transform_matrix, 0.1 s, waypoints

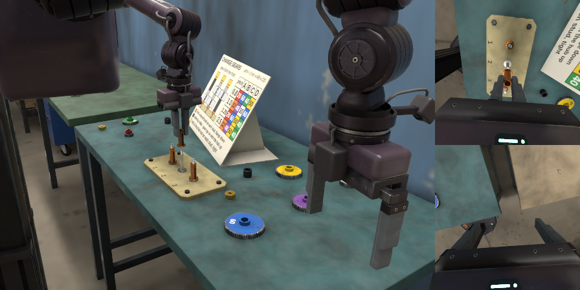R 330 -438 1090, 0 0 -100, 0 -100 0, 110. L 327 214 995, 0 0 -100, 98 18 0, 15. Base. Camera 32 -748 1362, 36 85 -38, 92 -39 0
right matrix: 1.000 -0.001 -0.002 0.330 -0.001 -1.000 0.002 -0.438 -0.002 -0.002 -1.000 1.090; gripper: 0.110
left matrix: -0.180 0.984 0.004 0.327 0.984 0.180 -0.002 0.214 -0.003 0.003 -1.000 0.995; gripper: 0.015
base: 0.000 0.000 0.000

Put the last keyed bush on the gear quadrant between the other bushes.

right matrix: 1.000 -0.001 -0.001 0.330 -0.001 -1.000 0.001 -0.437 -0.001 -0.001 -1.000 1.090
left matrix: -0.186 0.982 0.005 0.327 0.982 0.186 0.000 0.214 -0.001 0.005 -1.000 0.978; gripper: 0.000
